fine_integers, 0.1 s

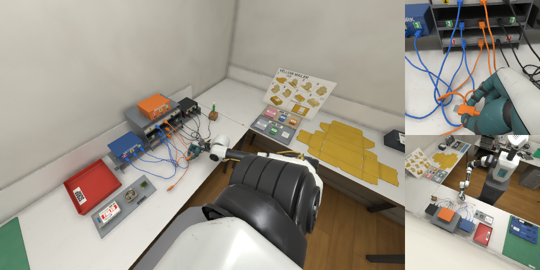R 369 -345 86, 18 58 -80, 94 -35 -4, 4, tips 16 34 124, 16 61 126, 7 45 63, -10 43 57, -22 42 52. Base. Head -50 48. Camera 40 -66 748, 43 -51 -75, -77 -64 0
36909,-34510,8644,-21879,-14999,-6987,374,1606,3395,12415,1602,6057,12557,691,4482,6335,-987,4280,5661,-2211,4189,5152,0,0,0,-8711,8385

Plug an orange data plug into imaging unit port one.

38982,-34676,11799,-23292,-13380,-7374,0,1850,5541,11616,1931,3901,11652,686,4478,6327,-991,4284,5609,-2182,4198,5152,11,9,3,-8682,8387
